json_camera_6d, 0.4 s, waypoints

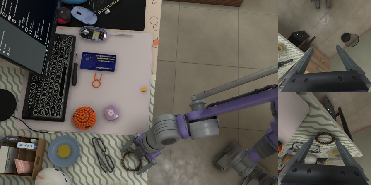R -25 231 1011, -42 53 74, 60 77 -21, 80. L 260 515 718, -1 27 96, 73 66 -18, 80. Camera 1054, 1 -27 -96
{"right": {"position": [-0.025, 0.231, 1.011], "rotation": [0.680, -0.351, 0.644, 0.599, 0.773, -0.210], "gripper": 0.080}, "left": {"position": [0.260, 0.515, 0.718], "rotation": [0.687, -0.698, 0.200, 0.726, 0.664, -0.178], "gripper": 0.080}}

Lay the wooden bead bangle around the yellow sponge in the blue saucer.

{"right": {"position": [-0.025, 0.230, 1.012], "rotation": [0.679, -0.353, 0.644, 0.600, 0.772, -0.209], "gripper": 0.067}, "left": {"position": [0.260, 0.515, 0.718], "rotation": [0.687, -0.698, 0.200, 0.726, 0.664, -0.178], "gripper": 0.080}}
